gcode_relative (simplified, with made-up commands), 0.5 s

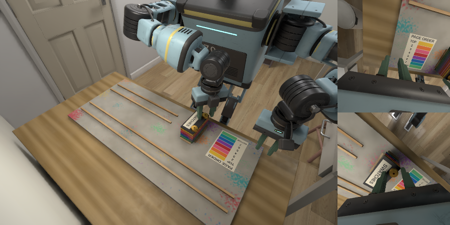R 396 112 88, 0 0 -100, -78 63 0, 39. L 431 332 103, 1 -1 -100, -2 -100 1, 24. Base. Camera 833 277 561, -55 -43 -72, -60 80 -2

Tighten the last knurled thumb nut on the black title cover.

T1 G91 G1 X-0.2 Y-0.1 Z0.0 A-0.4 B0.1 C61.3 S38.7
